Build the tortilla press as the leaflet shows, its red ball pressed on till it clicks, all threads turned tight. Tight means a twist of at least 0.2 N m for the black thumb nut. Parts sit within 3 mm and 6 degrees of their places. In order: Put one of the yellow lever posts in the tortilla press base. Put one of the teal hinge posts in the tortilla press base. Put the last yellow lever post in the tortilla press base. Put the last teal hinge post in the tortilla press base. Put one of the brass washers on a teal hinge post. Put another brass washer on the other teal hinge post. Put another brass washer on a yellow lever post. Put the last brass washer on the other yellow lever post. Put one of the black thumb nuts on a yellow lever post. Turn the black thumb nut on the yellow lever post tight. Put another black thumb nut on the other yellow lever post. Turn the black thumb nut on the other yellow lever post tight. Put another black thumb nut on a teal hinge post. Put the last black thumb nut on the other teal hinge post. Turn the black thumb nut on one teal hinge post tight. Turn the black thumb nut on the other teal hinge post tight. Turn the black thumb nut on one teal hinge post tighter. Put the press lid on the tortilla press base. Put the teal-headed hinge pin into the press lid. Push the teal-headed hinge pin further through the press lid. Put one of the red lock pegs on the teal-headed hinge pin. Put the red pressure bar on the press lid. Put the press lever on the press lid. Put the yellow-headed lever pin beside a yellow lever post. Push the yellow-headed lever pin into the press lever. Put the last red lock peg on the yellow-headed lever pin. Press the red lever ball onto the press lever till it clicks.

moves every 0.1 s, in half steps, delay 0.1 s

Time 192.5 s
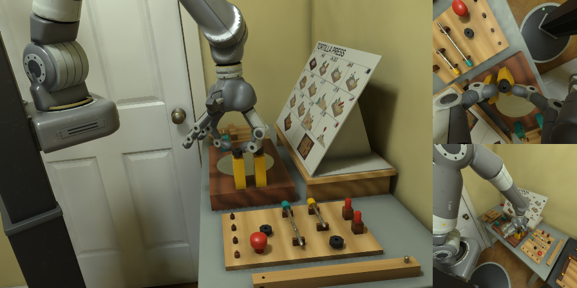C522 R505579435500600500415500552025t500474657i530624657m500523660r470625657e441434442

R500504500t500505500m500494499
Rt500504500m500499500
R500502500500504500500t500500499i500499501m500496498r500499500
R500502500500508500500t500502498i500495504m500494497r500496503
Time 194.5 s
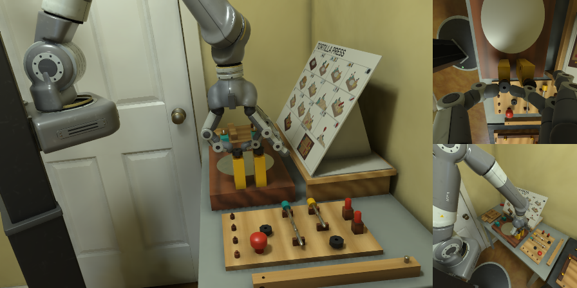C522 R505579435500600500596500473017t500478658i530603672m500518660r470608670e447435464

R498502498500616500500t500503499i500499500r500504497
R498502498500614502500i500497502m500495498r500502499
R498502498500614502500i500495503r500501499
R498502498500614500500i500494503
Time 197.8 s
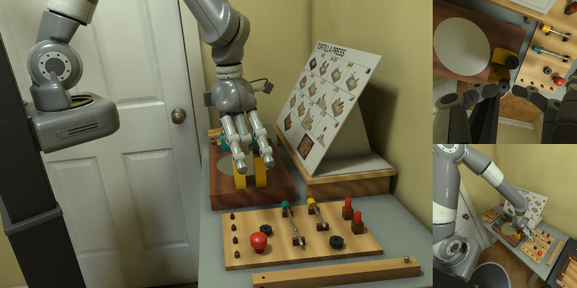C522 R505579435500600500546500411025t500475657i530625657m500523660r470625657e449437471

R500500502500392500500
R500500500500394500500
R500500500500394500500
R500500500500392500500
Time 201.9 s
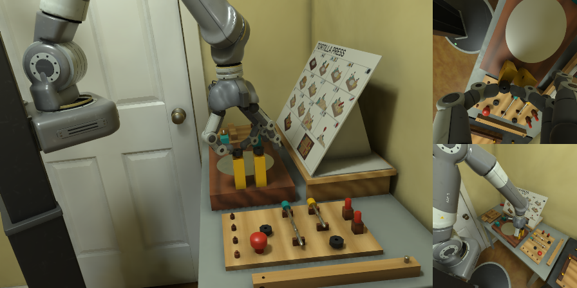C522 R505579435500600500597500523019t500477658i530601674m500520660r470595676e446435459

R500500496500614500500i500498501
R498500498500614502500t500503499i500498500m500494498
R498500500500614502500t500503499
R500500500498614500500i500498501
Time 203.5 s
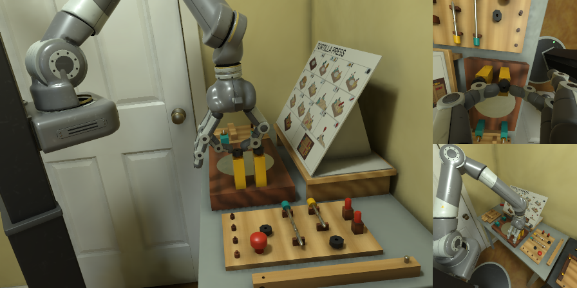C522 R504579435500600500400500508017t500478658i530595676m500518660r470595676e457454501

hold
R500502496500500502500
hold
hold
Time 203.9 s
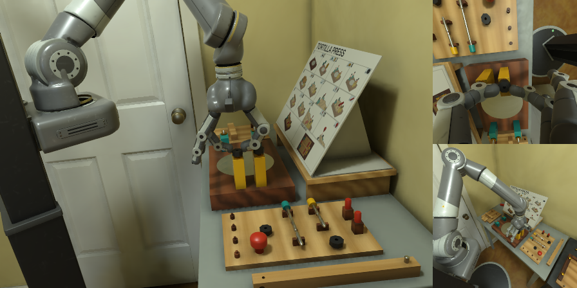C522 R505579435500600500401500513017t500478658i530595676m500518661r470595676e458455502

Rt500502499m500496498
R500500496t500501500m500499500
R500498496t500498500m500501500
R500498496500492500500t500497500m500503500
R498500498500450500500t500496500m500504500
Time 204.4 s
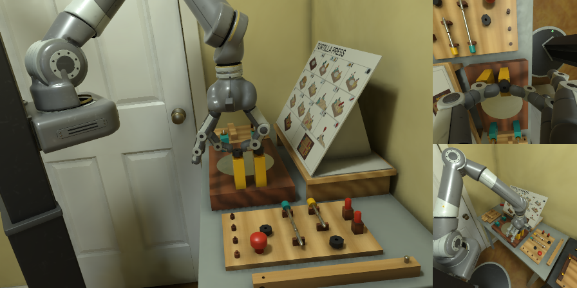C522 R505579435500600500401500511019t500477658i530595676m500519661r470595676e457454501

R498500500500406500500i500510495m500504500r500510495
R500500500502388500500t500499500i500517491r500519489
R500500500502386500500i500517490r500520488
R500498500500386500500i500516489r500519487
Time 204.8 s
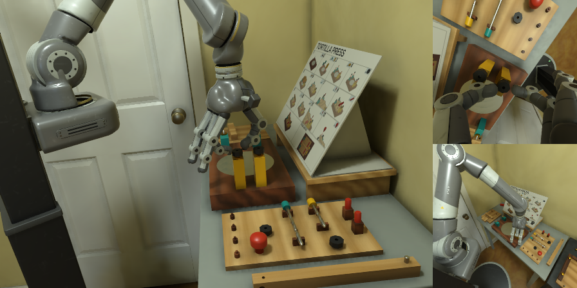C522 R505579435500600500422500437025t500474658i530609669m500523661r470610668e454445489

R500498500500388500500i500514490m500500499r500513491
R500500500500388500500i500511491r500509493
R502500498500386500500
R502500500500386500500i500503497
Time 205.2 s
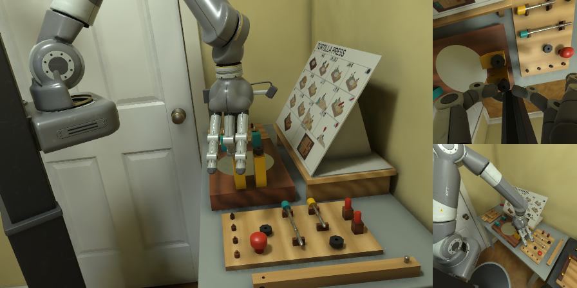C522 R505579434500600500499500400025t500474658i530623659m500523660r470624658e450439477

R500498500500388500500r500501499
R500498500500388500500i500501499
R500500500502388500500
R500500502502388500500
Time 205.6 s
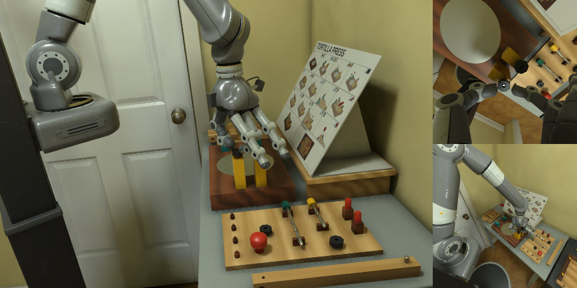C522 R505579435500600500576500435025t500474658i530624657m500523660r470624657e448436468

R500500500500386500500
R500500500500386500500
R500500502500386500500
R500500500500388500500
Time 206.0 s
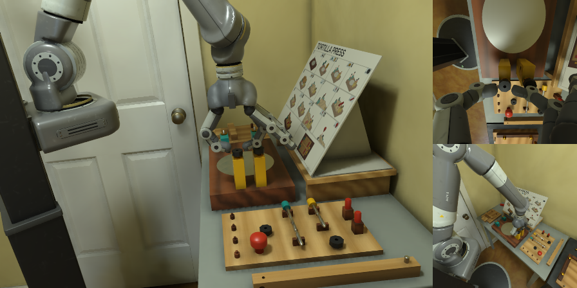C522 R505579435500600500598500518025t500474658i530624657m500523660r470624657e446435460

R498500500500388500500
R498500500500390500500
R500500500500396500500
R500500500500434502500
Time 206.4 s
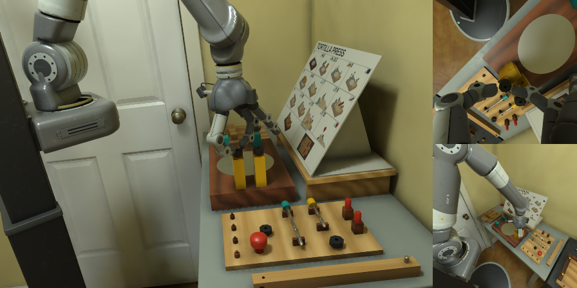C522 R505579435500600500552500585025t500474658i530624657m500523660r470624657e444434453

R500500500500478502500
R500500502500498500500
hold
Rt500504500m500497500
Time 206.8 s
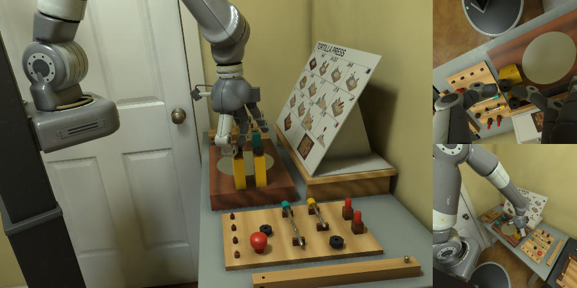C522 R505579435500600500543500590025t500474658i530624657m500523660r470624657e444434453

Rt500505500m500495500
R500502500t500505500
R500504500t500504500m500499500
Rt500499499m500498499
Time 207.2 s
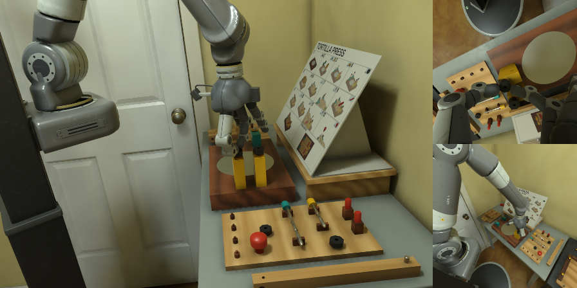C522 R505579435500600500543500590019t500478658i530624657m500520660r470624657e444434453

R500502500500504500500t500501499i500497503m500495498r500496503
R500502500500508500500t500502498i500493505m500493497r500493506
R500502500500518500500i500493506r500493506
R500500500500532500500t500503498i500492506r500492506
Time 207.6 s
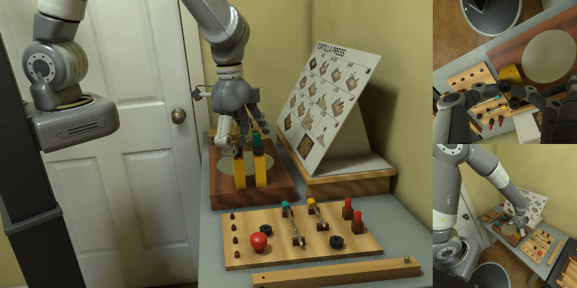C522 R505579435500600500550500587019t500478658i530619661m500520660r470619662e445434453

R500500500500562500500i500492506r500492506
R500502498500592500500i500492505r500492506
R500500498500606500500i500492505r500492505
R500500498500610500500i500492505r500492505
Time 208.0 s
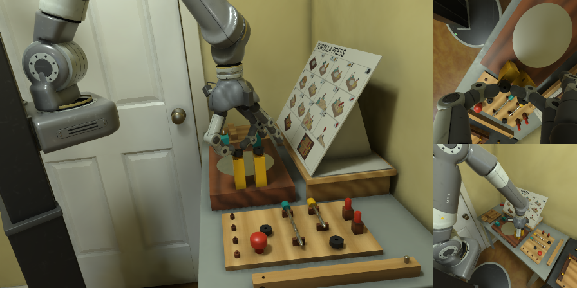C522 R505579435500600500586500550019t500478658i530611667m500520660r470611668e445434456

R500500498500610500500i500492505r500492505e509506535
R500500498500610500500i500493504r500492505
R500500498500610500500i500492504r500493504
R500500498500610500500i500493504r500496502
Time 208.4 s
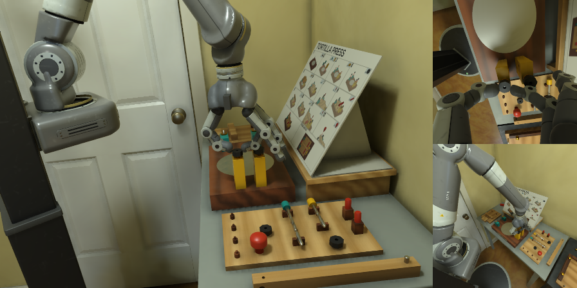C522 R505579435500600501591500458019t500477658i530601673m500520660r470600674e448436465

R500500498498608500500
R498500498498608500500i500496502r500498500
R498500498500610500500
R498500498500610500500i500498501r500497501
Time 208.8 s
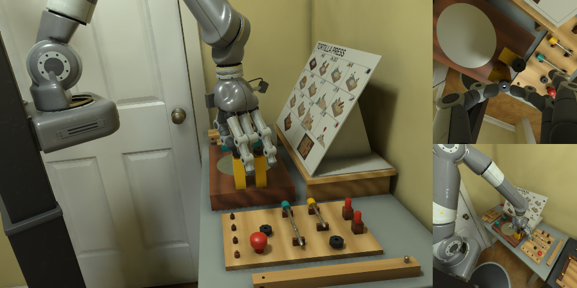C522 R505579435500600500529500404019t500477658i530595676m500519660r470597675e450438473

R500500498500608500500
R500500500500608500500
R500500500500610500500
R500500500498610500500
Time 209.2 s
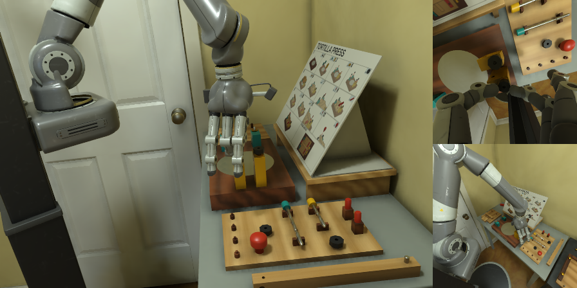C522 R505579435500600501457501410019t500476658i530595676m500519660r470595676e452441481

R500500500498608500500
R498502500500610500500t500505498r500499500e519542565
R498502500500610500500
R500502500500604502500
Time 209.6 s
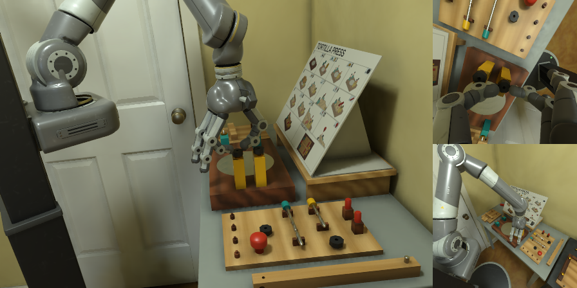C522 R504579435500600500401500483017t500477658i530595676m500518659r470594676e456451498

R500500500500566500500
R500500500500524500500
hold
hold
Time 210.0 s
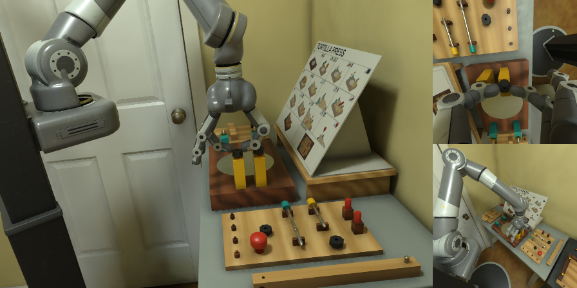C522 R505579435500600500401500513018t500478658i530595676m500519660r470594676e458455502

Rt500503498m500495498
Rt500501499m500498499
R498498500t500499500m500501500
R498498500500492500500t500498500m500502500
R500498498500454500500t500496500m500504500
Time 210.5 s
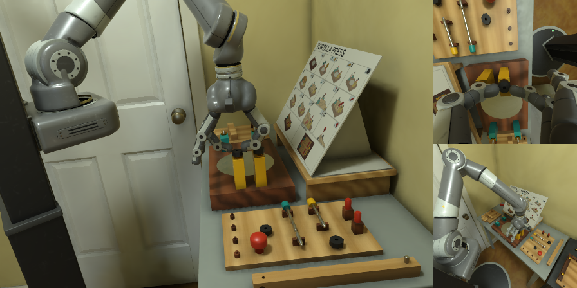C522 R504579435500600500401500512019t500477658i530595676m500519660r470594676e458455502

R500498498500412500500t500495500m500505500
R500498498500394500500t500495500i500514493m500506500r500513493
R500500500500392500500i500520489r500517491
R500500500500392500500i500523485r500521488
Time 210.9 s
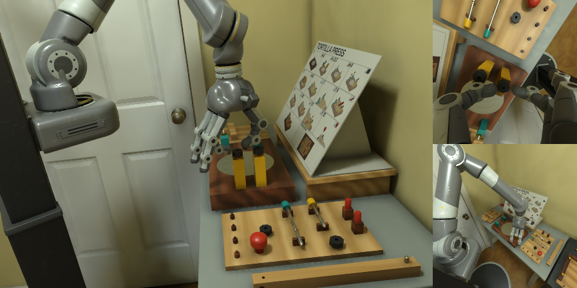C522 R504579435500600500420500440030t500472658i530606671m500525660r470604671e454446491

R502498500500392500500r500515490
R502498500500392500500i500511491r500512491
R500500500500392500500i500507494r500509493
R500500500502392500500
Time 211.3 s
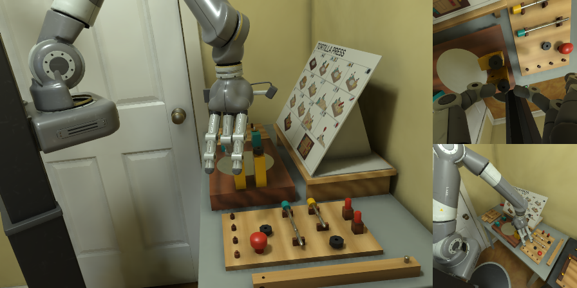C522 R505579435500600499491499400032t500471658i530622659m500526660r470621660e451440479

R500500500502392500500i500503498r500504497
R502500500500392500500
R500500502500394500500
R500498502500394500500
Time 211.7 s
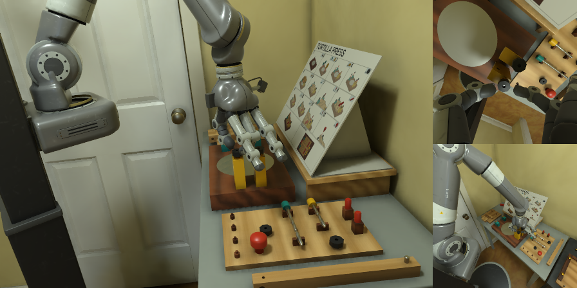C522 R505579435500600500568500427032t500471658i530625656m500526660r470625657e448437469

R500498500500392500500
R500500500500392500500
R500500500500394500500
R500500502500394502500
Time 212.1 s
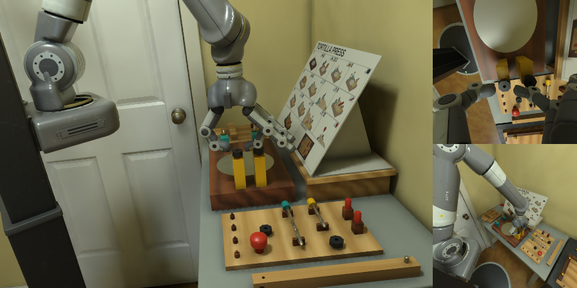C522 R505579435500600500600500501032t500471658i530625657m500526660r470625657e446435462

R500500500500392500500
R500500500502392500500
R498500500500392500500
R498500500500392500500
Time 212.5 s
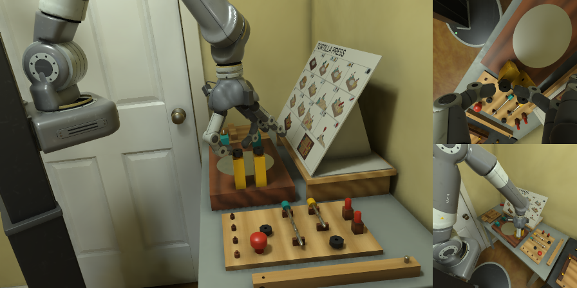C522 R505579435500600500566500575032t500471658i530625657m500526660r470625657e444434455

R498500502500392500500
R500500500500392500500
R500500500500394500500
R498500500500392500500
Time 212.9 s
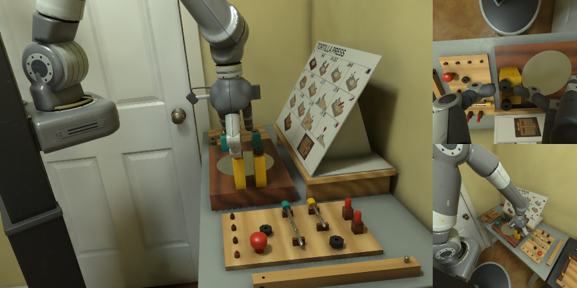C522 R505579435500600500488500599032t500471658i530625657m500526660r470625657e443434449

R498500500500392500500
R500500498500392500500
R500502498500400500500
R500508500500440500500
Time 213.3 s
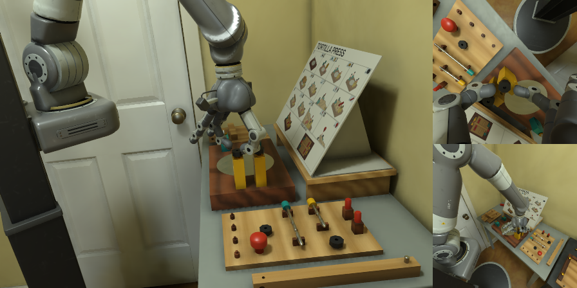C522 R505579435500600500419500559032t500471658i530625657m500526660r470625657e442434443

R498514502500482500500
hold
R500502500
R500500498500500500500
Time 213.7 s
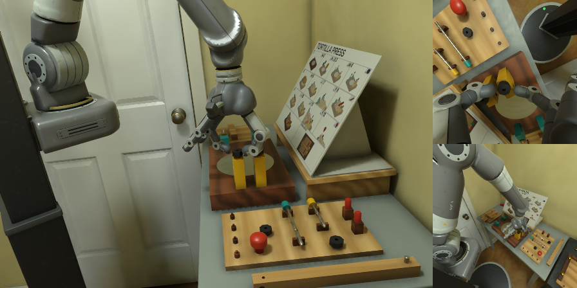C522 R504581435500600500415500552032t500471658i530625657m500526660r470625657e443435443

hold
hold
hold
R500500500t500504500m500496500
R500502500t500505500m500495500
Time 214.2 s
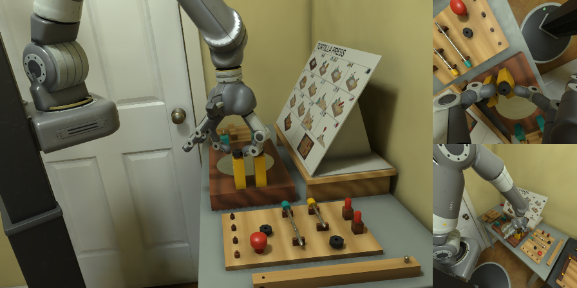C522 R504581435500600500415500552031t500471658i530625657m500526660r470625657e443435442

Rt500505500
R500502500t500504500m500495500
R500502502500504500500t500498500m500495500
R500502502500508500500t500501499i500499501m500495498r500499501
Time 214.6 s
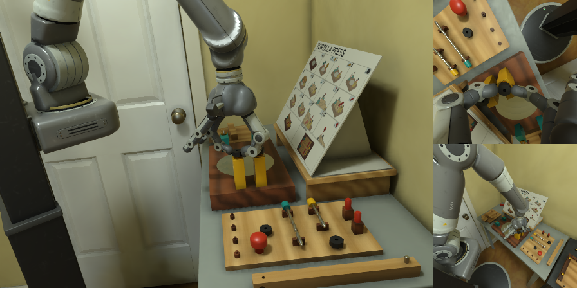C522 R504581435500600500415500552023t500475658i530625657m500522660r470625657e443435442

R500502500500518500500t500509495i500496503m500484491r500496503
R502500500500528500500t500517491i500493506m500475484r500492506
R502500500500538500500t500518490i500492507m500473482r500492507
R502498500500548500500t500518491i500492506m500472483r500492506
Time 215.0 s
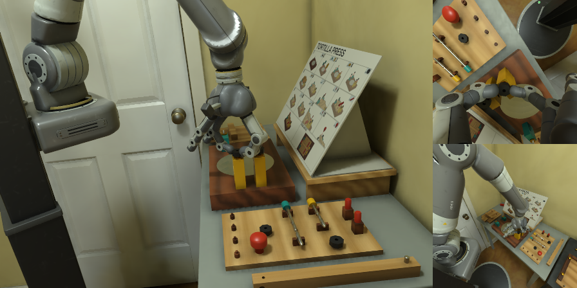C522 R504582435500600500425500566019t500477657i530620661m500519659r470619661e444435443

R502498500500556500500t500518491i500492506m500471483r500492506
R502498500500562500500t500516492i500492506m500474485r500491506
R502500500500564500500t500518490i500492505m500471482r500497502
R502500500500564500500i500493505
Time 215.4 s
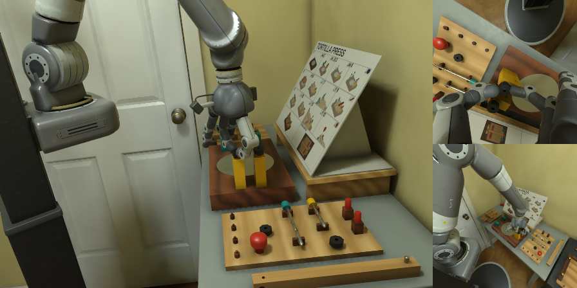C522 R505582435500600500466500594018t500478657i530610669m500519659r470604672e444435447

R502500500500564500500i500496502
R502500500500564500500i500497502
R502500500500564500500i500501499
R502500500500566500500
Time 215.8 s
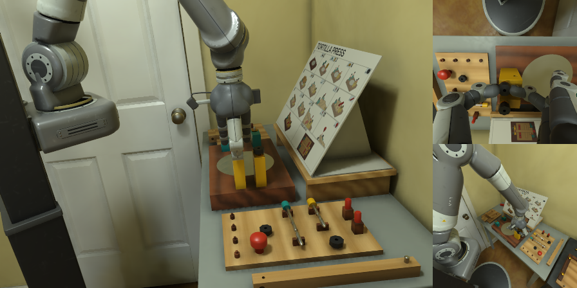C522 R505582435500600500508500600018t500478657i530602674m500519659r470605672e445435450

R502500500500566500500
R502500500500566500500
R502500500500566500500
R502500500500562500500
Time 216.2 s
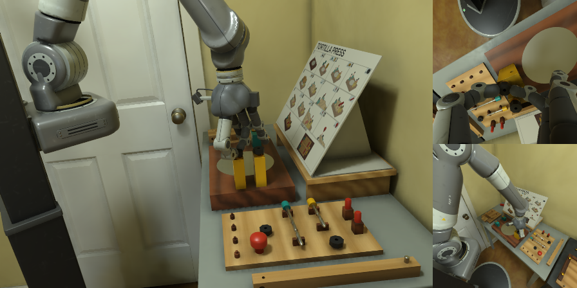C522 R505581435500600500559500581018t500478657i530603673m500519659r470605672e446435454

R500500500500538500500
R500502500500514500500
hold
hold
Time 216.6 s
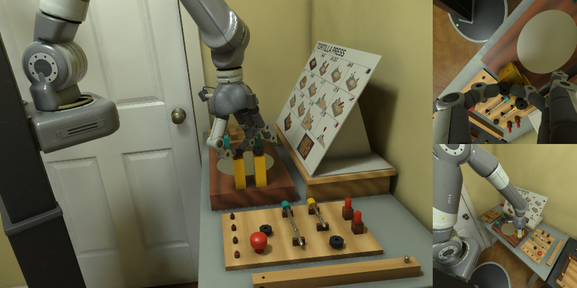C522 R505581435500600500571500570018t500478657i530603673m500519660r470605672e446435456

R500502500500518502500
R500502498500532502500
R502502498500524500500
Rt500517490m500470480r500503498
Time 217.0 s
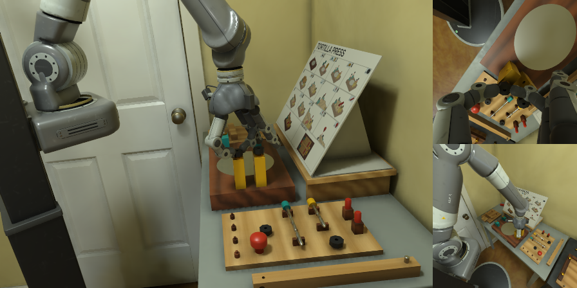C522 R505581435500600500580500560019t500478657i530603673m500520660r470605672e447435456

hold
R500502500
Rt500513493i500504498m500476486r500503498
Rt500505498i500501499m500491496r500501499
R500500500t500499500i500499500m500500501r500501500
Rt500498500i500499501m500502500
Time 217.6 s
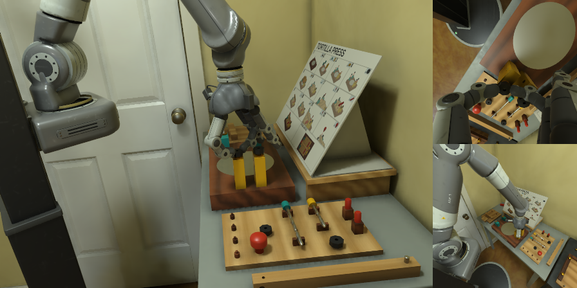C522 R505581435500600500580500560019t500477657i530605672m500520660r470604673e447435457

R500496498t500497500m500503500r500502499
R500484498500504500500t500496500m500504500
R501472492500508500500t500490500i500510494m500509499r500510493
R506476473498530500500t500493500i500511492r500510493
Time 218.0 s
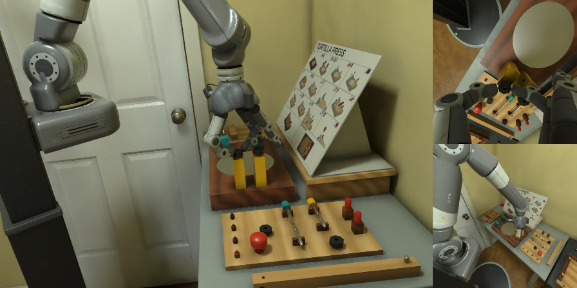C522 R505579435500600500582500558027t500474657i530604673m500524661r470605672e444434457

R512490453496552500500i500516488m500505500r500516488
R517506442494564500500i500512491r500510492
R517518438494568500500i500510492r500508493
R515526441494568499500r500505495
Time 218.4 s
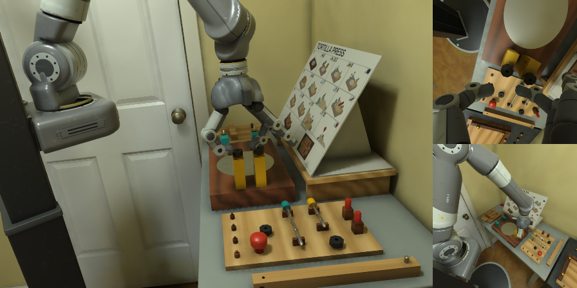C522 R508578424499600497598502521039t500468657i530620661m500530660r470620661e450437457

R517532440492568499500t500500501i500503497r500504496
R517540440492568497500
R517548440492566497500i500502498
R515554439492566495500i500504497
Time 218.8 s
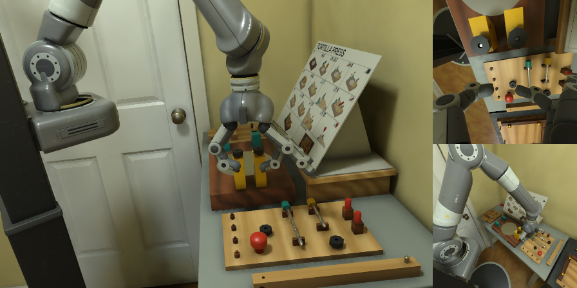C522 R511586411497600493595501468040t500467658i530622660m500530660r470624657e462446457

R515558441492566495500
R514558447494558495500i500502498
R510558457494548495500
R506550475496528496500
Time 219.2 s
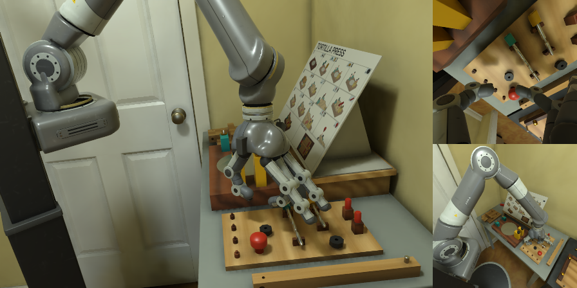C522 R515598398495599489570496428040t500467658i530625657m500530660r470624657e475459456

R501538494
R500520500
hold
hold
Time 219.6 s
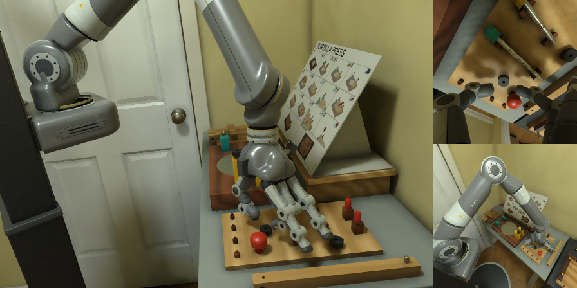C522 R515605396496599489564494423040t500467658i530625657m500530660r470624657e477462455

hold
hold
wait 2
R498512502t500505500m500495500
R498522502500500498500
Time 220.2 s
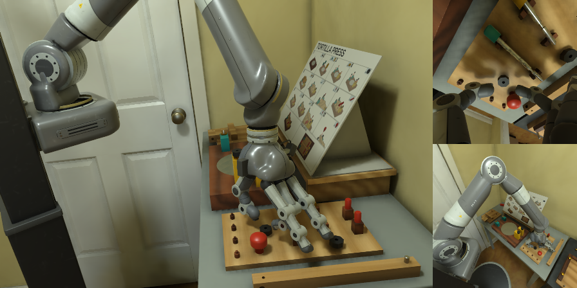C522 R515606396496599488564494423038t500468658i530625657m500530660r470624657e478463455

R498528500t500505500m500495500
R500526500t500504500m500495500
R500516502m500495500
Rt500503500m500495500
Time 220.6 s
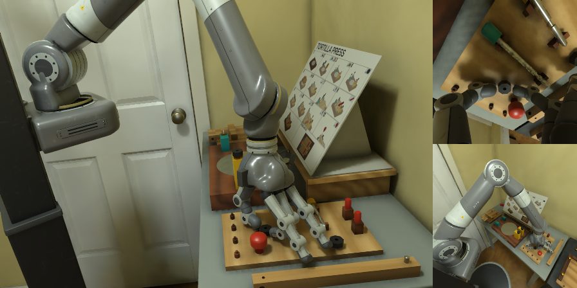C522 R515611396496599488564493423028t500473658i530625657m500524660r470624657e479465453

Rt500503500m500495500
Rt500504500m500495500
Rt500500499m500498499
Rt500502498i500496503m500495497r500497503
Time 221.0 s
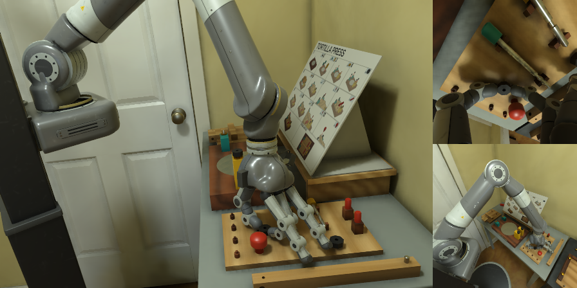C522 R515611396497599488564493423022t500475659i530625657m500520661r470624657e479465453

Rt500504497i500493506m500491495r500494505
Rt500505497i500493506m500491495r500492506
Rt500506497i500492506m500490496r500492506
Ri500492506r500492506
